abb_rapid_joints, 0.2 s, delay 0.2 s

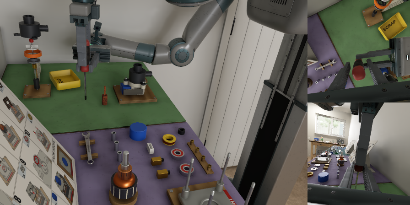R joints 23 3 12 75 88 -87 98, 671 -95 154, 26 96 0, 96 -26 0, 26. L joints 81 -1 -87 64 80 -89 50, 672 -91 186, 0 0 -100, -26 -97 0, 56. Torso joints 870. Base. Camera 734 712 484, -31 -82 -48, -95 30 10
T_ROB_R: MoveAbsJ [23.3,3.2,12.1,74.8,87.7,-87.4,98.1], vmax, fine, tool0;
T_ROB_R: g_MoveTo 26.4;
T_ROB_L: MoveAbsJ [81.1,-0.8,-86.8,64.0,80.3,-88.9,49.6], vmax, fine, tool0;
T_ROB_L: g_MoveTo 56.2;
Set_torso [869.9];
Set_base [0.0,0.0,0.0];

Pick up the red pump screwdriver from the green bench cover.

T_ROB_R: g_MoveTo 0.2;
T_ROB_L: MoveAbsJ [80.8,-0.8,-86.9,64.1,80.1,-88.8,49.5], vmax, fine, tool0;
T_ROB_L: g_MoveTo 16.1;
Set_base [0.1,-0.1,0.0];
